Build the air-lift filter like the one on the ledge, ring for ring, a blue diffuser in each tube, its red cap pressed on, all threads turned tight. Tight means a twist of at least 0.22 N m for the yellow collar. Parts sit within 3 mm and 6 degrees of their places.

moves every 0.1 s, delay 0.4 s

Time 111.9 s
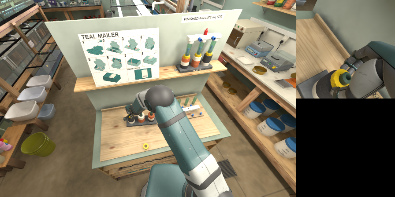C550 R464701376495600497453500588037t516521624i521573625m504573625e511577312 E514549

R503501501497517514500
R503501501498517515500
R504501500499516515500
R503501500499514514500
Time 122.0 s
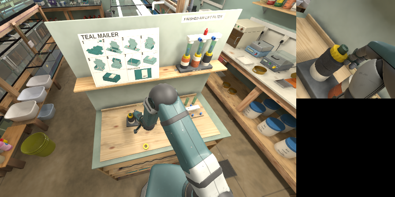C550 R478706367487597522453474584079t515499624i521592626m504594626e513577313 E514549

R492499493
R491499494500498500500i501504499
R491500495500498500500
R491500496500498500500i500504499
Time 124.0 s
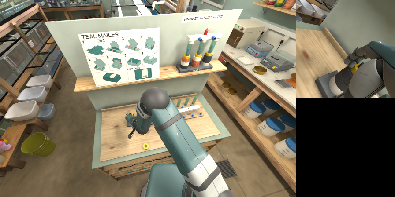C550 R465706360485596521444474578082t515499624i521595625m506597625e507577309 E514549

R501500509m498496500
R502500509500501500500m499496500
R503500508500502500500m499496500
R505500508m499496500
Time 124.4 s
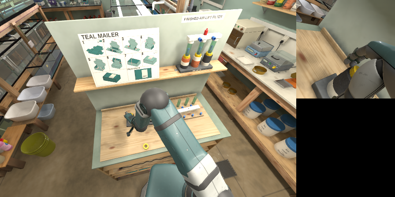C550 R463706364485597521444474578083t515499624i521595625m504600625e506578310 E514549

R506500507500502500500
R507500506m500496500
R508500505500502500500
R508500504m500496500
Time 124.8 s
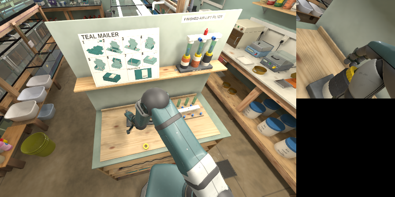C550 R464706367485597521445474579082t515499624i521595625m504597625e508579311 E514549

R508500504500502500500
R508500504m499495500
R508500504500502500500
R508500504
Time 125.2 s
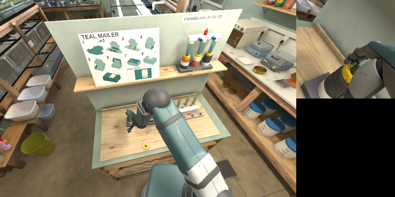C550 R465706370486597522446474580081t515499624i521595625m504596625e508580312 E514549

R508500503500502500500i499498501m500497500
R509500502
R509500501500502500500i499496501m501502500
R510500500i499495501m501503500
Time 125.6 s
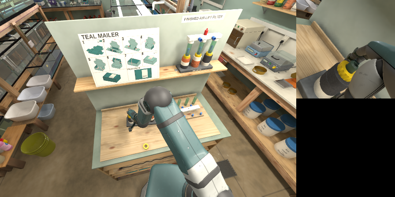C550 R468706371486597522448474582081t515499624i522596625m503593625e510580313 E514549

R510500499500502500500i499494501
R510500497i499493501
R510500495500501500500i499493501
R509500494500501500500i500492501
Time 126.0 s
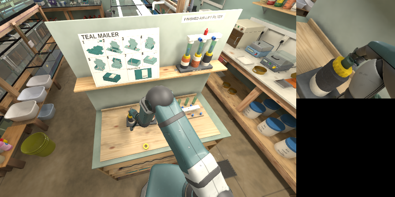C550 R471706372487597522450474583081t515499624i521598625m504592625e511579313 E514549

R508500492
R507501490i501493501
R505501490500500500500
R504500489i502496500
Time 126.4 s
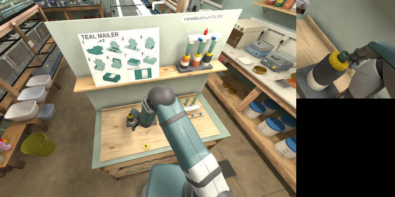C550 R474706372487597522451474583081t515499624i520597625m504594625e512579314 E514549

R502500489
R500500490500499500500i502499500
R499500493i502502500
Ri502502500
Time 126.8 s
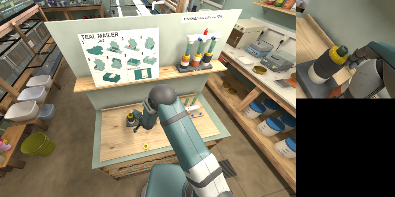C550 R477706369487597523453474584078t515499624i520591626m504594625e513578314 E514549

Ri502503500
Ri502504500
hold
R497499496500499500500i502505500
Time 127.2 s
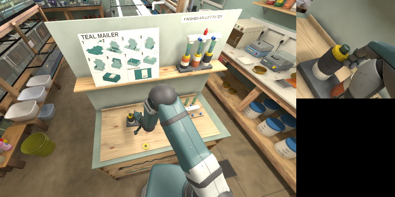C550 R478706366487597522452474584078t515499624i521590626m504594625e513577313 E514549

R496499492500498500500i502505499
R495499490i503505499
R493499491501497500500i503505499
R492499493i502505499
R492499495500498500500i501505499
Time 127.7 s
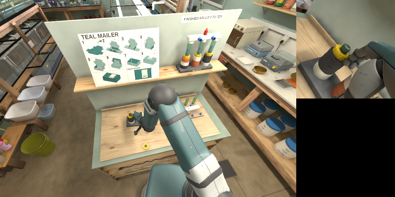C550 R478706365487597522452474584079t515499624i521591626m504594625e513577313 E514549

R491500496500498500500i501505499
R491500496500498500500i500505499
R491500496500498500500
R492499496500498500500
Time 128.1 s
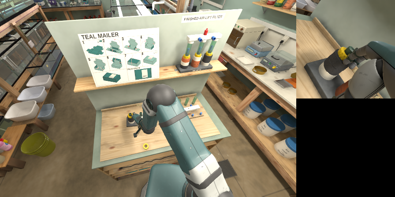C550 R476706361486597522450474582080t515499624i522593625m504594625e511576312 E514549

R491500496500498500500m501502500
R490500496500498500500m501504500
R489500497500497499500i499498501
R488500499i499497501m501506501
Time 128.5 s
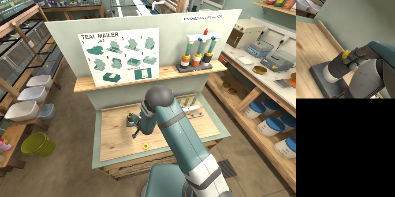C550 R474706360486597522448474581080t515499624i522595625m503592625e510577311 E514549

R488501501500498500500i499496501
R488501503m501508500
R489501505499499500500
R489500507m500509500
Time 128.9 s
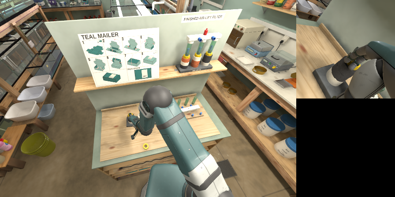C550 R471706358485596522446474580080t515499624i522598625m504591625e508576310 E514549

R491500508m499509500
R493500509500500500500m498507500
R495500509
R496500509m497503499
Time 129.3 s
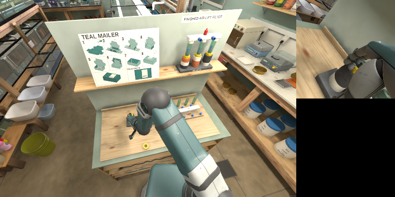C550 R467706359485597521444474579079t515499624i521594626m506592625e507577310 E514549

R497500510m497501499
R499499511500501500500m498500499
R501499510m498499500
R502500509500501500500m499498500
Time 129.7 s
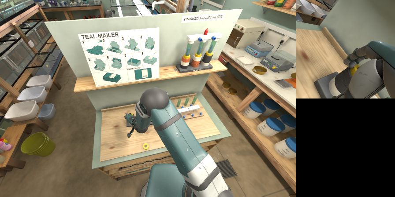C550 R464706362485597521444474578082t515499624i521594626m505598626e506578310 E514549

R503500508500502500500m499497500
R505500508m500497500
R506500507500502500500m500497500
R507500506m500496501
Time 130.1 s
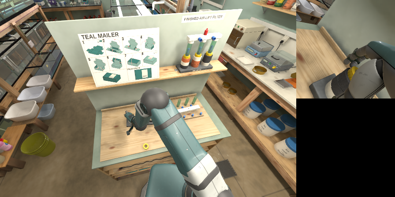C550 R463706365485597521444474579082t515499624i521594626m503599625e507579310 E514549

R507500505500502500500
R507500504m500496501
R507500503500502500500m500495500
R507500503
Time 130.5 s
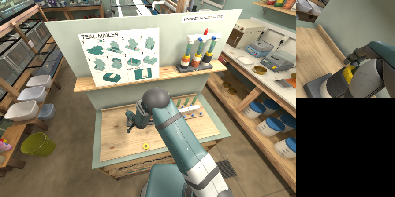C550 R464706368486597521446475580082t515499624i521594626m503597625e508580311 E514549

R507500504
R508500504500502500500m500495500
R509499503
R509499503500502501500
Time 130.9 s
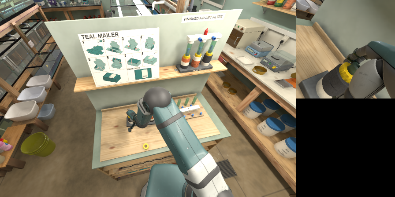C550 R467706370486597521447474581081t515499624i521595625m504596626e509580312 E514549

R509500502i499496500m500501500
R510500500500502500500m500503500
R510500498i498495501
R510500497500501500500i499494501
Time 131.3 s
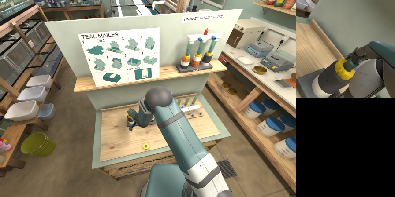C550 R469706372487597522449475582080t515499624i522597625m504591625e511579313 E514549

R510500495500501500500i499493501
R509500494500501500500i500492501
R508500493
R507500491i501493501
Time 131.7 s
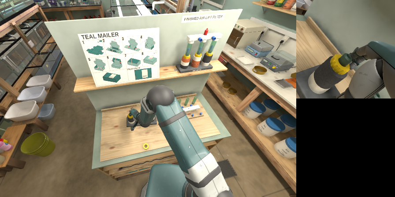C550 R472706372487597522451474583081t515499624i521598625m504593625e512579313 E514549

R505499489i501493501
R504499490
R504500494500500500500i502497501
R504500500500501500500i502499501
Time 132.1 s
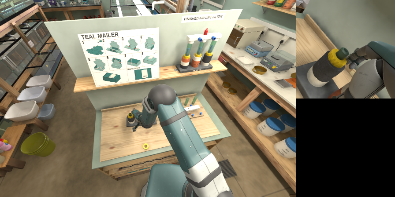C550 R476706371487597522452474584081t515499624i520596625m504594625e513578314 E514549

R498500511i501503500
R489500519i500505499
R481500517500498500500
R476499510500497500500
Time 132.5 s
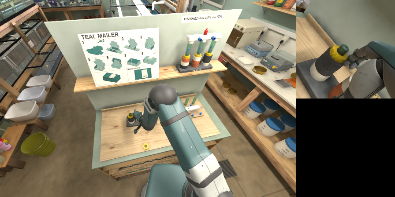C550 R478706368487597522453474584077t515499624i521589626m504594625e513577314 E514549

R476499499500496500500
R480500492501496500500
R488500492501497500500
hold
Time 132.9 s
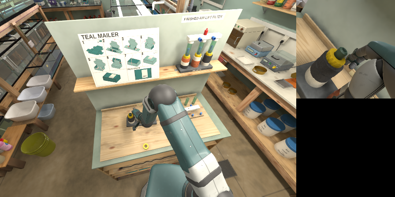C550 R474706373487597522452474584079t515499624i521593626m504594625e513579314 E514549

hold
R500500500
Rt500505500i500494500m500494500
R499499502500499499500t500512500i500488500m500488500
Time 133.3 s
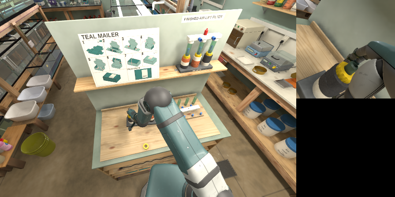C550 R466706372486597522448474581080t515499624i521594625m504594625e509580313 E514549

R499499503500498497500i500488500m500488500
R499498503500496494500t500511500i500498500m500501500
R499498502500494492500t500501500i500499500m500499499
R498497502500492490500t501509500i499492500m500496499
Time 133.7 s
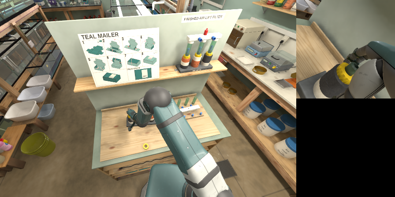C550 R466706372486597522448474581078t515500624i521593625m504593625e509580313 E514549

R498496503500490488500t502523496i499481498m500488498
R497496503501488487500t503534492i499475496m500485498
R497497502502487487500
R497497501503487488500t500523494i500479496m501489499
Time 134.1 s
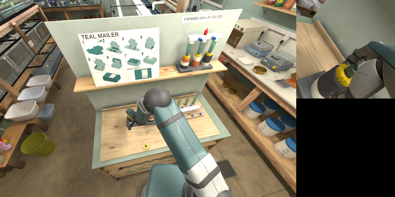C550 R466705373492597522442478578059t515512625i521585625m504587626e509579312 E514549

R496497501504487488500t498516497i500485498m501493500
R496497501504487489500t496507499i500490499m501497500
R496499501504489491500t499497501i500497500m500501500
R497499501503492494500t499494500i500502500m500502500
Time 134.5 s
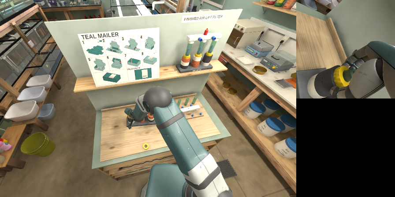C550 R465704374508597524425490565042t518521624i520578625m504577625e509578311 E514549

R498499500502494496500i501502500
hold
R500500500500499499500i500502500m500501500
Rt499500500
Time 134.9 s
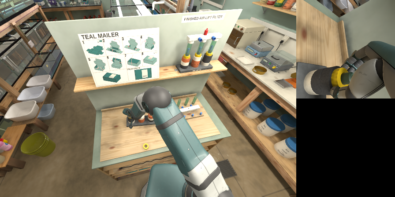C550 R464703375517594531414498552040t517519625i520574625m504575625e508577310 E514549

hold
Rt499505500i500495500m500495500
Ri500495500
Rt500505500m500495500
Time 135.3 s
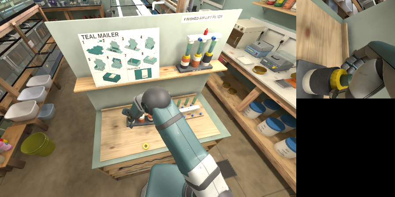C550 R464703376518593533412500548046t515516624i521577625m504577625e508577310 E514549

Rt500499500i500495500m500495500
Rt500503500i500498500m500499500
Rt501513498i500492499m500497499
Rt502523495i500488497m500495498
Rt502525494i500486496m500493497
